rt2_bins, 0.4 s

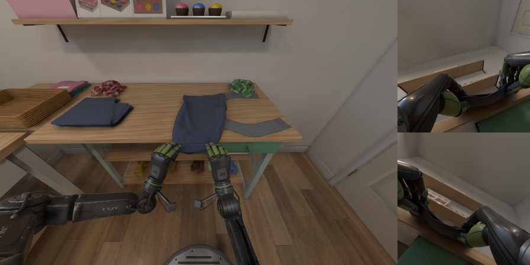R 469 -39 860, 97 24 -1, 0 1 100, 1, tips 16 37 126, 21 53 126, 6 53 127, -13 47 122, -28 49 109. L 463 85 864, 88 -48 1, 2 1 -100, 1, tips 15 -37 125, 21 -53 126, 5 -52 126, -13 -47 121, -28 -49 109. Base. Head 0 41. Camera 104 1 1263, 75 0 -66, 0 -100 0

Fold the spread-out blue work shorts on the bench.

0 139 128 149 119 167 127 255 128 128 128 128 128 128 128 128 128 128 128 128 128 128 128 139 129 150 146 164 128 255 128 128 128 128 128 128 128 128 128 128 128 128 128 128 128 128 128 128 128 128
